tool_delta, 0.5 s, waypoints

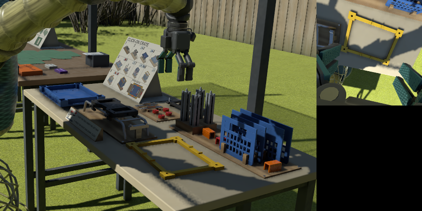R 66 286 1362, 0 100 0, 49 0 -87, 112. Base. Camera 562, 1 27 96, 100 -5 0

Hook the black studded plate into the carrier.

R551437493499500499459 B500500500
